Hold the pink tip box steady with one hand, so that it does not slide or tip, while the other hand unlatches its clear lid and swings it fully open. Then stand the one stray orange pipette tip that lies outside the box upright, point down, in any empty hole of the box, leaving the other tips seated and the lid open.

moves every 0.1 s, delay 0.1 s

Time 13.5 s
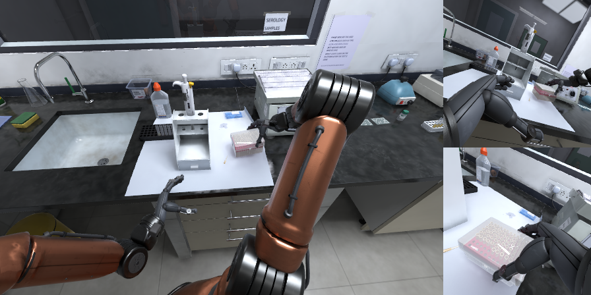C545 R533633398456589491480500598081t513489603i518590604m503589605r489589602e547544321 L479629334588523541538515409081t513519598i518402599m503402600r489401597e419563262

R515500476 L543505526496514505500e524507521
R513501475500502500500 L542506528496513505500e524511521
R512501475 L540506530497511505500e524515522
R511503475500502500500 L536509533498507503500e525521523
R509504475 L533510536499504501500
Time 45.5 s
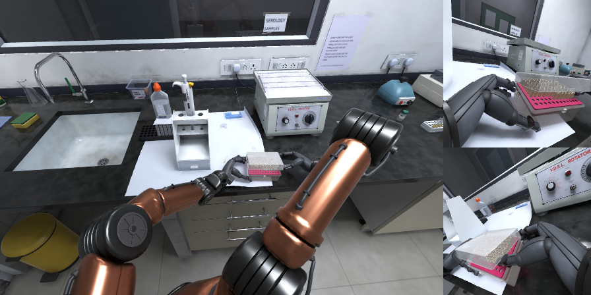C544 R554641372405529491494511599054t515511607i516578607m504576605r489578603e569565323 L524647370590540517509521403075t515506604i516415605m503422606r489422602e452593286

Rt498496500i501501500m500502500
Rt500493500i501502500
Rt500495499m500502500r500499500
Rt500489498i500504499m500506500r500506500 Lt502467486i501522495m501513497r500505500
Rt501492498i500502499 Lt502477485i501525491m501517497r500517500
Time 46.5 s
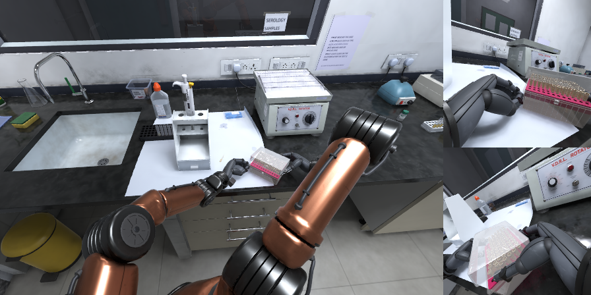C545 R552641371405529490494512599081t513490603i518583606m504583606r490584602e569565323 L525648371590540518509524403000t514456597i517449604m504455603r489448604e453594286

Rt501506502 Lt499546506i501475501r500473498
Rt501509503i500500501 Lt501544501i500487500r500484499
Rt502515504 Lt503540498r500494500
Rt502516504i500499500 Lt506531495
Rt502511502 Lt502500500
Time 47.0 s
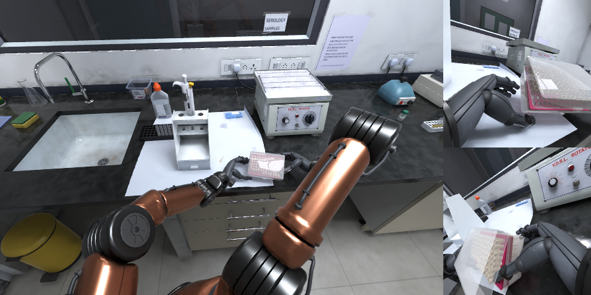C545 R552641371405529490493512599079t512492604i518584606m504583606r490584602e569565323 L525648370590540518509523403073t513509603i517422605m504425605r489423602e453594285

Rt501510502 Lt499487502r500501500
Lt498484503i501505500
Lt499490501
Li502507500
hold
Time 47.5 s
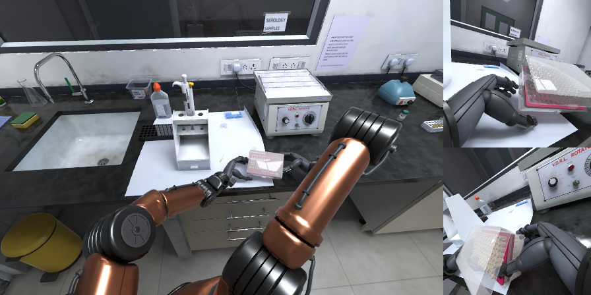C545 R552641371405529490493512599075t513496605i518583605m504583606r490584602e569564323 L525649370590540518509523403063t513498604i516421605m504425605r489424602e453594286

Lt500499500i502507500
Li502507501
hold
hold
hold
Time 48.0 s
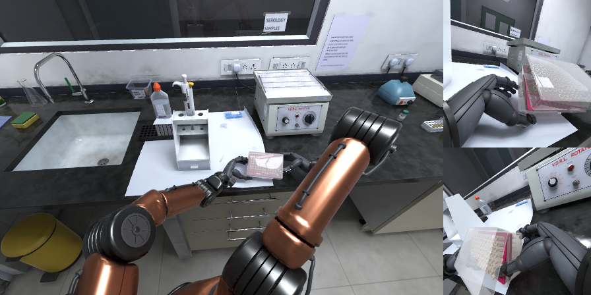C545 R552641371405529490493512599074t512497605i518583605m504583606r490584602e569564323 L525649370590540518509523403060t513497604i518426605m504425605r489424602e453594286

Rt502505501
Rt503504500
Li501502500
Rt503503500
Li501501500
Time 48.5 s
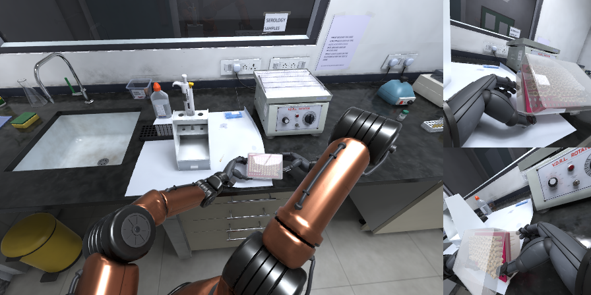C545 R552641371405529490493512599073t512498605i518583605m504583606r490584602e569565323 L525648370590540518509523403059t513497604i518426605m504425605r489424602e453594286

Rt503502501 Li500501501
hold
Rt502502501 Li500501501
Rt502502501
Li500501500
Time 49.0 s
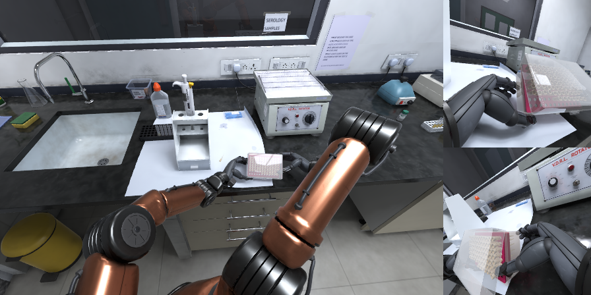C545 R552641372405529490494512599075t513496605i518583605m504583606r490584602e569564323 L526648370590540518509523403060t513497604i518425606m504425605r489424602e453594286

hold
hold
Rt501502500
hold
Li501501499
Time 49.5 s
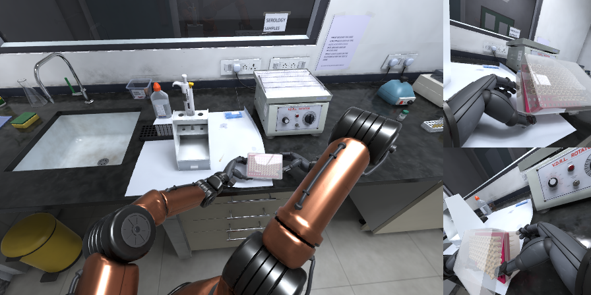C545 R552641372405529490494512599075t513495605i518583605m504583606r490584602e569564323 L526648370590540518509523403060t513497604i517425606m504425605r489424602e453594286

hold
Rt500502500
hold
hold
Li500500501
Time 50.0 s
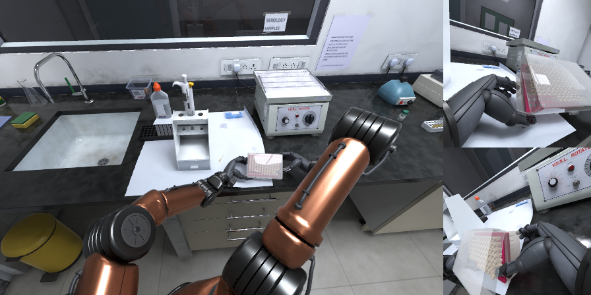C545 R552641372405529490494512599075t513496604i518583605m504583606r490584602e569564323 L526648370590540518509523403060t513497604i518425605m504425605r489424602e453594286

Rt501501501
hold
hold
hold
hold
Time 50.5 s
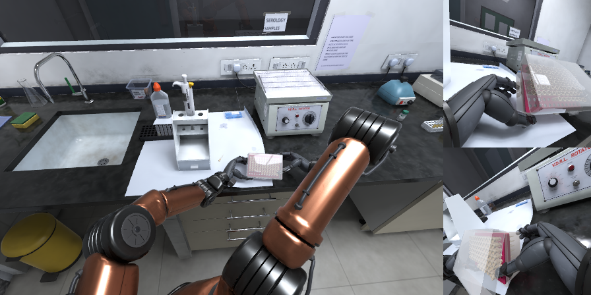C545 R552641372405529490494512599076t512495605i518583605m504583606r490584602e569564323 L526648370590540518509524403060t513497604i518424606m504425605r489424602e453594286

hold
hold
Rt502502500
hold
hold
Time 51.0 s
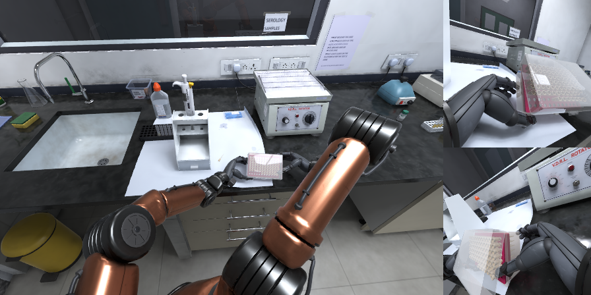C545 R552641372405529490494512599075t512495605i518583605m504583606r490584602e569564323 L526648370590540518509524403060t513497604i518424606m504425605r489424602e453594286

Li501501500
hold
hold
hold
Rt502501501
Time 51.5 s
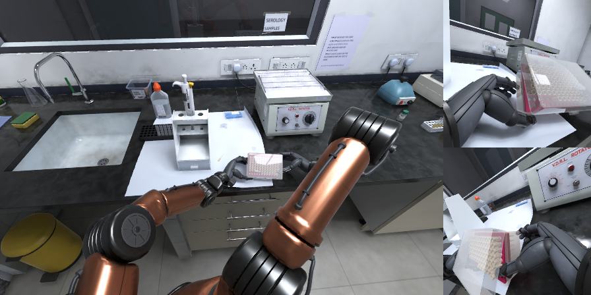C545 R552641372405529490494512599075t513495604i518583605m504583606r490584602e569564323 L526648370590540518509523403060t513497604i518424605m504425605r489424602e453594286

hold
Rt501501501
hold
Rt501502500
Li500501499
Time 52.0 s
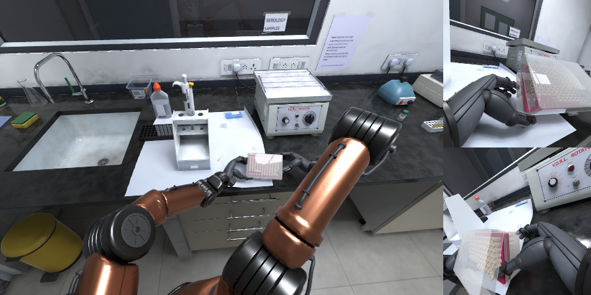C545 R552641372405529490494512599077t513494605i518583605m504583606r490584602e569564323 L526648370590540518509523403060t513497604i518424605m504425605r489424602e453594286

hold
Rt501502500
Li500501500
hold
Li500500501
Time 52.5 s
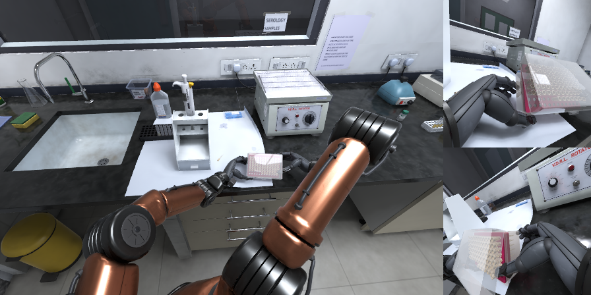C545 R552641372405529490494512599075t513495604i518583605m504583606r490584602e569564323 L526648370590540518509524403060t513497604i518425604m504425605r489424602e453594286

hold
Rt500501500
hold
hold
Rt501501501
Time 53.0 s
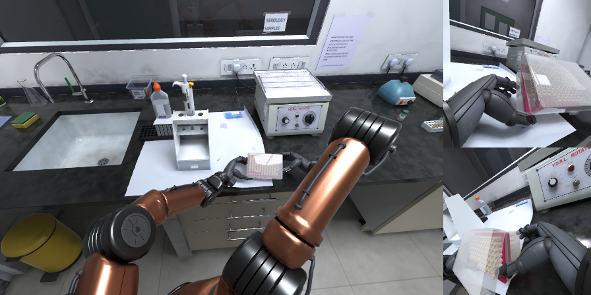C545 R552641372405529490494512599076t512495604i518583605m504583606r490584602e569564323 L526648370590540518509524403060t513497604i517424605m504425605r489424602e453594286

hold
Li500501500
hold
hold
hold
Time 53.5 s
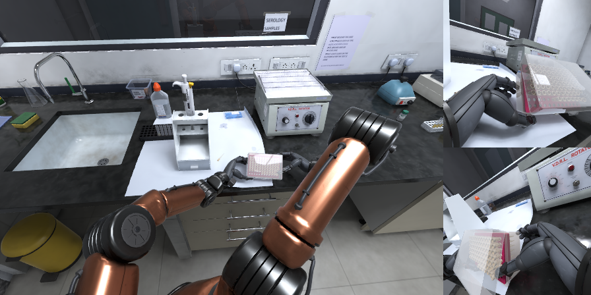C545 R552641372405529490494512599076t512495605i518583605m504583606r490584602e569564323 L526648370590540518509524403060t513497604i517424605m504425605r489424602e453594286

Rt502502500
hold
hold
hold
Li501501500
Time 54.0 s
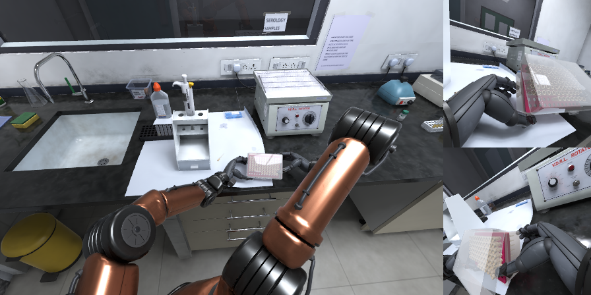C545 R552641372405529490494512599075t513495604i518583605m504583606r490584602e569564323 L526648370590540518509524403060t513497604i517424605m504425605r489424602e453594286

hold
hold
Li501501501
hold
Rt501501500
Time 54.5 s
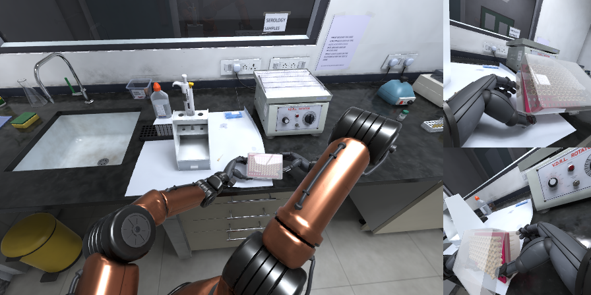C545 R552641372405529490494512599076t513495604i518583605m504583606r490584602e569564323 L526648370590540518509523403061t513497604i518424606m504425605r489424602e453594286

hold
Rt501501501
Li500502500
hold
hold
Rt502503500 Li500501499
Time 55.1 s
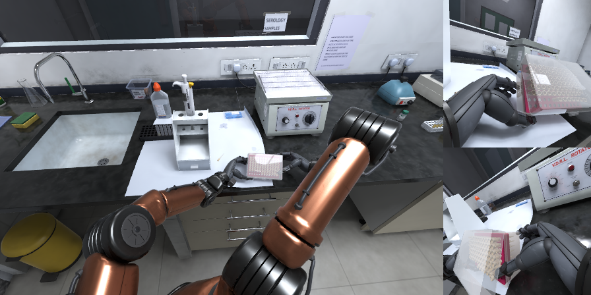C545 R552641372405529490494512599077t512494605i518583605m504583606r490584602e569564323 L526648370590540518509524403060t513497604i518425606m504425605r489424602e453594286

hold
hold
hold
hold
hold
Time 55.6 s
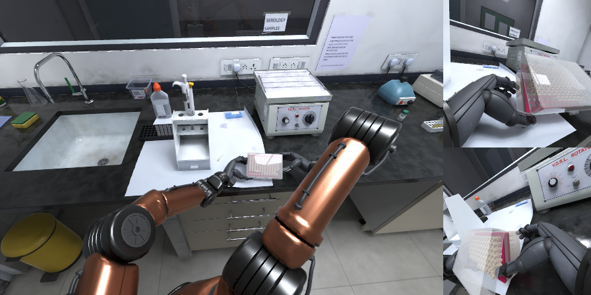C545 R552641372405529490494512599075t513495604i518583605m504583606r490584602e569564323 L526648370590540518509524403060t513497604i518425605m504425605r489424602e453594286

Rt501501501
Li500500501
hold
Rt501502500
Li501501500
hold
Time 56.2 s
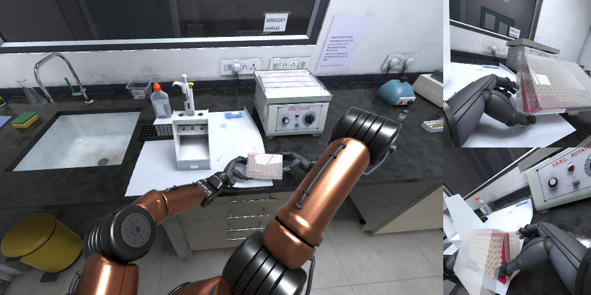C545 R552641372405529490494512599076t513495605i518583605m504583606r490584602e569564323 L526648370590540518509524403061t513497604i517424606m504425605r489424602e453594286

hold
Rt500501500
hold
hold
hold
